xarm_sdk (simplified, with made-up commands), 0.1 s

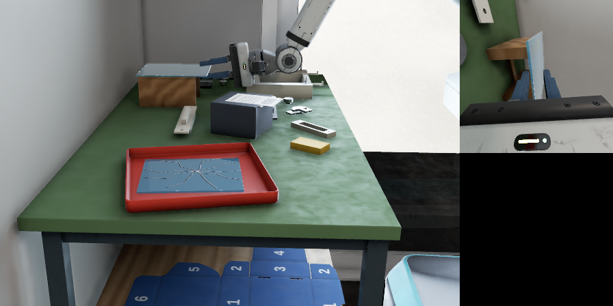R 827 28 92, 99 6 -15, 15 1 99, 24. Base. Camera 611 1506 402, 9 -93 -34, -99 -10 0
arm.set_servo_cartesian([826.7, 27.7, 92.2, 98.6, 0.0, 93.4])
arm.set_gripper_position(186)
base.move(0.0, 0.0, 0.0)

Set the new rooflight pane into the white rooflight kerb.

arm.set_servo_cartesian([827.0, 27.7, 105.8, 98.6, 0.0, 93.4])
base.move(-0.2, 0.0, 0.0)
